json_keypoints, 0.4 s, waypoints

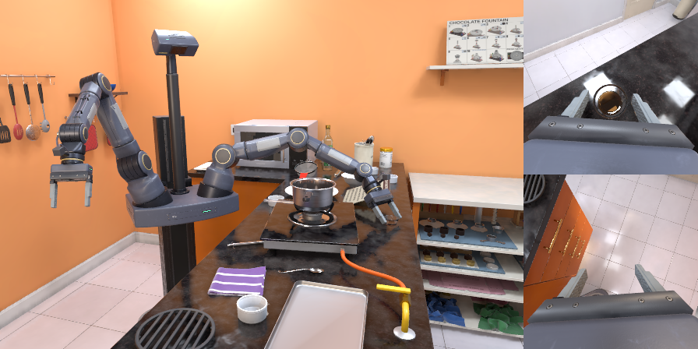R 409 -444 1071, 40 -15 -91, -34 -94 1, 88. L 609 686 887, 70 8 -71, 11 -99 0, 79. Base. Camera 1684 -409 1430, -87 43 -24, 44 90 -1
{"right": {"points": [360.9, -426.4, 1179.6, 427.0, -393.5, 1070.6, 390.0, -495.1, 1071.2]}, "left": {"points": [524.7, 676.6, 972.1, 614.2, 636.9, 886.8, 603.4, 735.3, 887.2]}, "base": [0.0, 0.0, 0.000]}

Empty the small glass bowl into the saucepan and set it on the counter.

{"right": {"points": [360.9, -426.6, 1179.5, 427.0, -393.6, 1070.6, 390.1, -495.2, 1071.1]}, "left": {"points": [524.7, 677.0, 971.8, 613.9, 639.8, 886.5, 603.6, 733.3, 886.9]}}
